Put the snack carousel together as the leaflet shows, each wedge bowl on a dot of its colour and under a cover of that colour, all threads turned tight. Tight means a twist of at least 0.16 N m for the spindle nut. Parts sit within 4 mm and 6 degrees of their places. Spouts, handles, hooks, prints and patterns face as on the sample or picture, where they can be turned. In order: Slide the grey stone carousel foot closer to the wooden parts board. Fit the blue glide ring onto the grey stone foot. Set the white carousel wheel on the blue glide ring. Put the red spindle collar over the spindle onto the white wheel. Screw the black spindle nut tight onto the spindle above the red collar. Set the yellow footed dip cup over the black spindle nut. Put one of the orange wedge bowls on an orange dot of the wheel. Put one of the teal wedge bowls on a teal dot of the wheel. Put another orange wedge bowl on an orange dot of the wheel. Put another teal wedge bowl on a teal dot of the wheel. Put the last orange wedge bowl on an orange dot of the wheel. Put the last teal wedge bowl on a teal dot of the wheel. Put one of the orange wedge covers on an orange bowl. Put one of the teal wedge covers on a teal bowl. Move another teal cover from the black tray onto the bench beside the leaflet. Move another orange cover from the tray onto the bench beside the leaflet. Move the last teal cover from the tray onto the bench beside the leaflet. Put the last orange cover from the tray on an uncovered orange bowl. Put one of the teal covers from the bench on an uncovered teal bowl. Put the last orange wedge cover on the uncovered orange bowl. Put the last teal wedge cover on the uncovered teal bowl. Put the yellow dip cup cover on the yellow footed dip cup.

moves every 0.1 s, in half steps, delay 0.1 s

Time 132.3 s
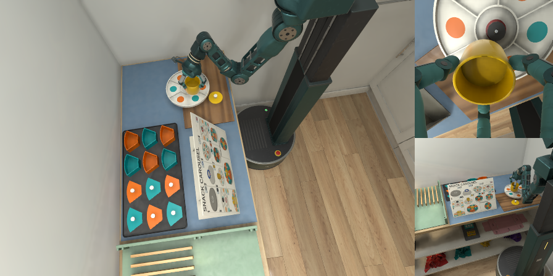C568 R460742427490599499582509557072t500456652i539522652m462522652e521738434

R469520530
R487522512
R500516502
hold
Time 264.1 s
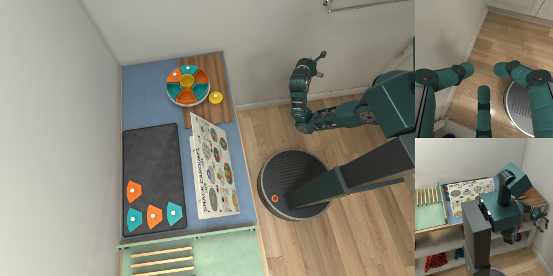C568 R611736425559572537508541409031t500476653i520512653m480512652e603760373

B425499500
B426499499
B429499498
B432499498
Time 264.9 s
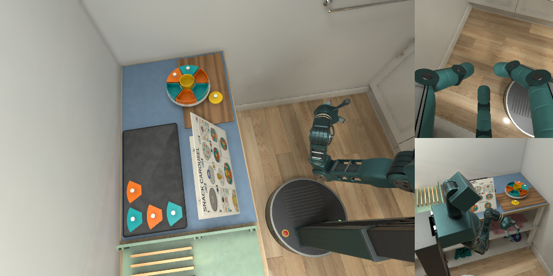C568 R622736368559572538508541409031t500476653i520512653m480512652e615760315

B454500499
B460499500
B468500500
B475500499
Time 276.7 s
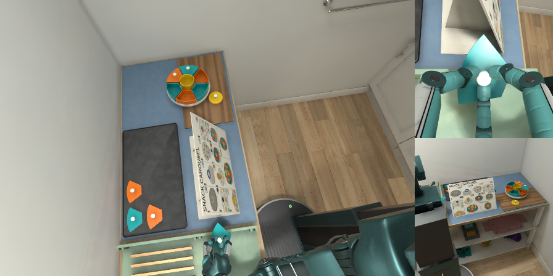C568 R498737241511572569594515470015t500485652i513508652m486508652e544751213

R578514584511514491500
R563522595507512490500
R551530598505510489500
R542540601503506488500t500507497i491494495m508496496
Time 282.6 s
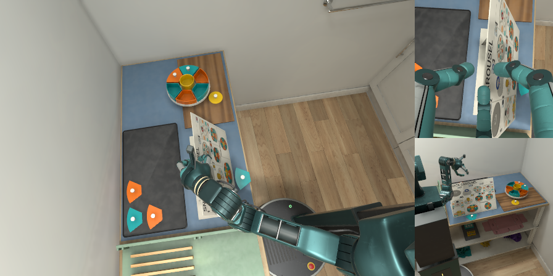C568 R473688302486581557593530480031t500476653i521512652m479512652e515712261

R415526441490490491500
R423554443491488493500
R432576447491488495500
R439584452493488496500
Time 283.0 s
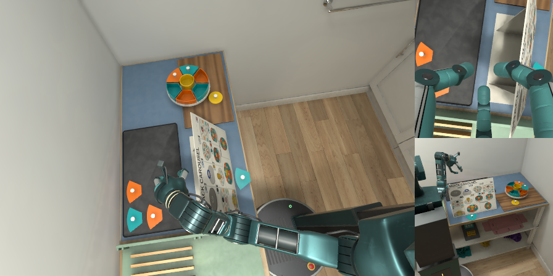C568 R456694289489586550596522484031t500476653i521512652m479512652e510706252

R442588455492488498500
R444590455492488498500
R448592456492488498500
R450592457494488498500
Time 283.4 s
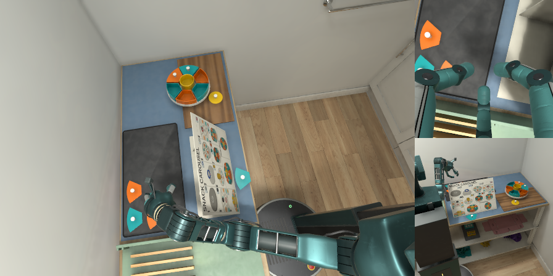C568 R444713279487589544598519491031t500476653i521512652m479512652e512713246

R452594457494488500500
R451596459494488500500
R453596460492488500500
R455596462491488502500
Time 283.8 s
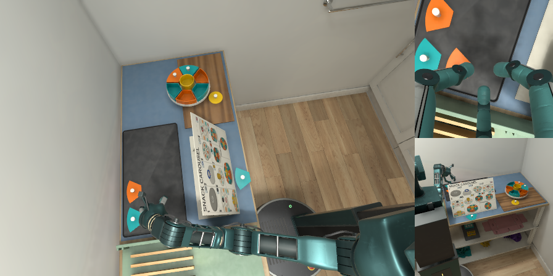C568 R433733270485591539599517498031t500476653i521512652m479512652e514720242

R455598467491488502500
R456596471489488503500
R460586478487490503500
R468576487489494503500
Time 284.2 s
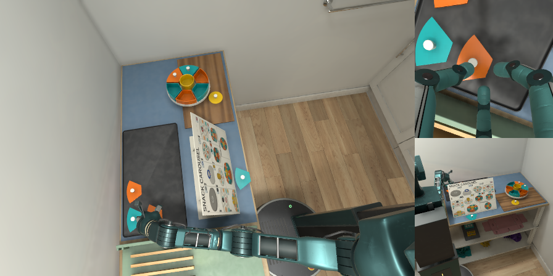C568 R424754263482593531598518505031t500476653i521512652m479512652e515722240

R478552496491496504500
R487534501
hold
R498504499
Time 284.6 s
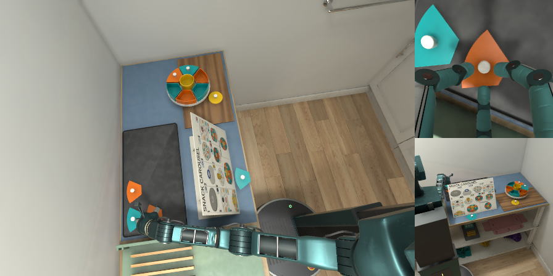C568 R420764262480595526598519507031t500476653i521512652m479512652e514720241

hold
R500500500
hold
R499508504
R498516506
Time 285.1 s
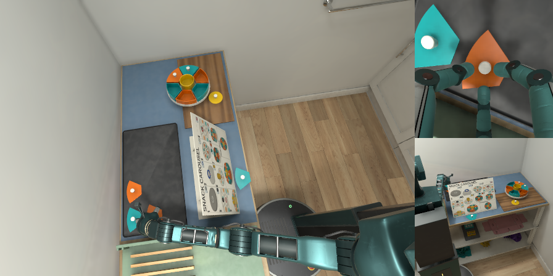C568 R420764262480595526598519507031t500476653i521512652m479512652e514720241

R496522507
R495524509t500503500i498499500m502499500
R496522507t500506500i496498500m504498500
R497516503i496498500
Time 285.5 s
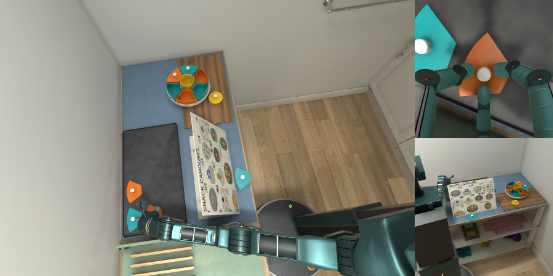C568 R419769264480595526598519507028t500478653i520511652m480511652e513719242

R499508502t500506500i496497500m504498500
Rt500506500i496497500m504498500
R500502500500498500500t500506500i496497500m504498500
Rt500501499i499499499m501500500
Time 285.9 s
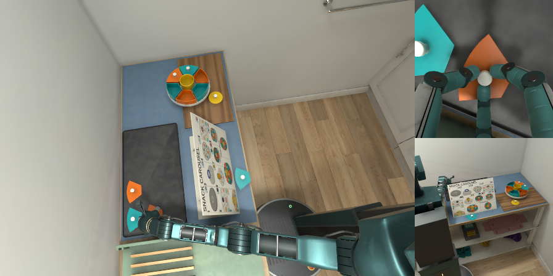C568 R419770264480595526598519507017t500485653i515509653m484509652e513718243

Rt500504498i495497497m504498498
Rt500507496i491495495m508495495
Rt500509495i489493494m511494494
hold
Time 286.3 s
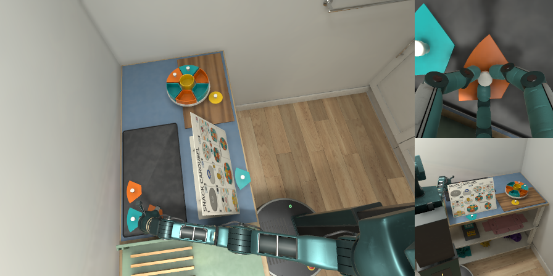C568 R418771264480595525598519507015t500486652i514508652m485509652e513718243

R500496500t500508496
R502482501502502501500
R506464502
R517436505507504498500
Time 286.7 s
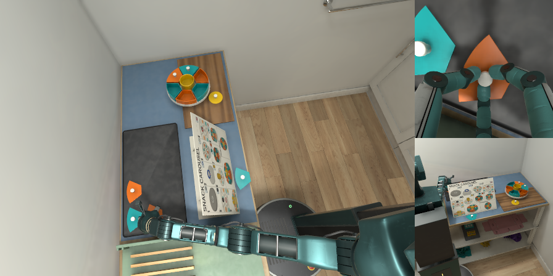C568 R419768264480594526598519507015t500487652i514508652m485508652e513718243

R528412510512506495500
R538400513516510496500
R545398519516512494500
R549400524514512494500
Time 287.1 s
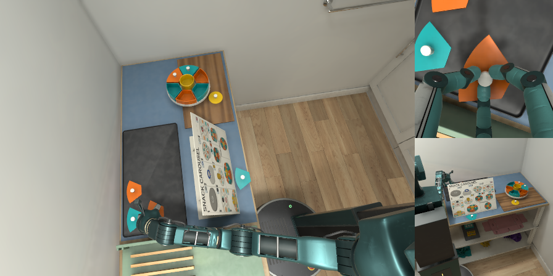C568 R425751267483592535598517503015t500487652i514508652m485508652e515721241

R551398527514512496500
R553404532513512497500
R553404534511512497500
R556408539509512496500
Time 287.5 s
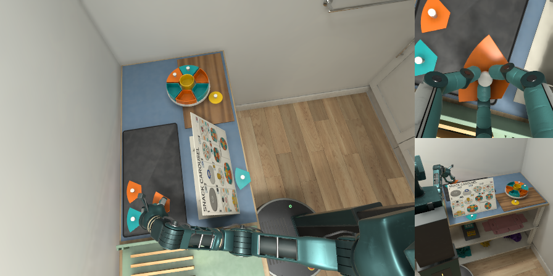C568 R436730273488589545599515497015t500487652i514508652m485508652e514720241

R556408543509512498500
R558412545508512500500
R559414548506512500500
R561416550506512500500
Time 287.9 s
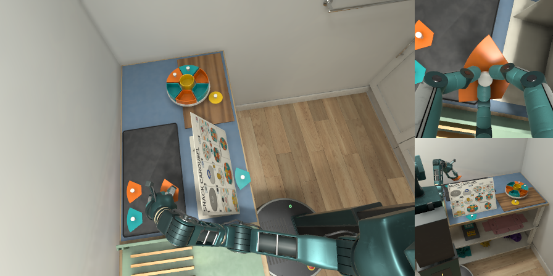C568 R448711282492586550598515490015t500487652i514508652m485508652e512716244

R561420555506512502500
R562426559506512502500
R566432562506512502500
R566440567506514502500
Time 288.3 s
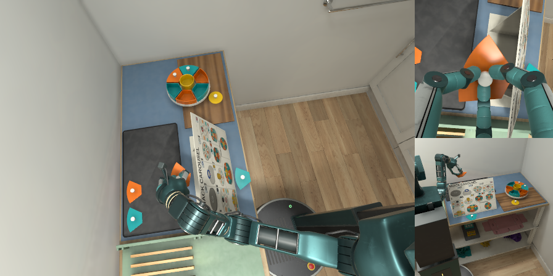C568 R461695294495584554597517482015t500487652i514508652m485508652e511709251

R569450572505516504500
R571464578507516504500
R573484581508514502500
R570508582506512500500
